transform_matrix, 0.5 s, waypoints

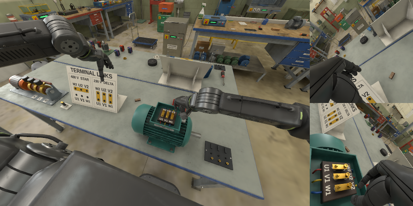R 442 17 261, 1 0 -100, 71 70 1, 8, tips 13 25 105, 13 54 105, 5 36 62, -8 34 55, -18 32 50. L 443 371 403, 0 0 -100, -98 -21 0, 81, tips 13 10 103, 18 -89 104, 3 -90 105, -11 -90 102, -24 -88 86. Base. Camera 127 28 677, 61 21 -77, 33 -94 0
right matrix: -0.701 0.713 0.010 0.442 0.713 0.701 0.000 0.017 -0.008 0.007 -1.000 0.261; gripper: 0.008; thumb: 0.013 0.025 0.105; index: 0.013 0.054 0.105; middle: 0.005 0.036 0.062; ring: -0.008 0.034 0.055; little: -0.018 0.032 0.050
left matrix: 0.209 -0.978 -0.002 0.443 -0.978 -0.209 -0.002 0.371 0.002 0.003 -1.000 0.403; gripper: 0.081; thumb: 0.013 0.010 0.103; index: 0.018 -0.089 0.104; middle: 0.003 -0.090 0.105; ring: -0.011 -0.090 0.102; little: -0.024 -0.088 0.086
base: 0.000 0.000 0.000

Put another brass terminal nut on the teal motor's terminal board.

right matrix: -0.635 0.772 0.003 0.400 0.772 0.635 0.001 -0.133 -0.001 0.003 -1.000 0.242; index: 0.012 0.055 0.105; little: -0.018 0.033 0.050
left matrix: 0.209 -0.978 -0.002 0.443 -0.978 -0.209 0.000 0.370 0.000 0.002 -1.000 0.404
